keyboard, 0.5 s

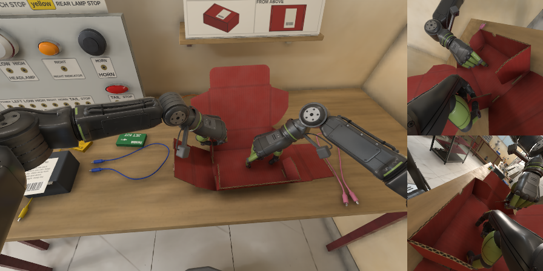R 191 531 358, -3 100 1, -99 -2 -13, 40, tips 11 10 119, 15 88 122, 6 44 74, -10 40 66, -21 40 60. L 29 483 406, -1 96 29, -100 1 -8, 0, tips 17 -37 106, 19 -51 107, 7 -45 62, -10 -43 56, -22 -42 51. Base. Camera 544, 0 74 68, 100 0 0

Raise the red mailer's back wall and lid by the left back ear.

R> f1 s1 z5 thumb 1 1 1 L> d4 f18 s26 i4
